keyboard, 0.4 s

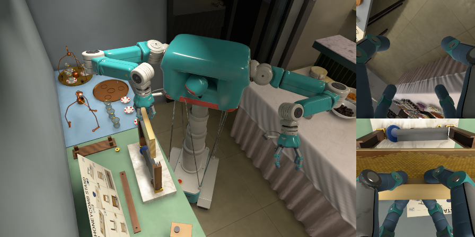R -116 722 722, -2 100 -3, -45 -3 -89, 29, tips 0 -22 122, 23 0 123, 0 21 123, -21 0 122. L 481 778 528, 7 82 -57, -34 55 76, 82, tips 0 48 123, 48 0 123, 0 -47 123, -48 0 123. Base. Camera 1160, 3 71 70, 100 -4 0

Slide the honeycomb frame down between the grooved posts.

R> d8 f29 s3 q2 x15 thumb 0 -2 2 index 0 1 0 middle 0 0 -2
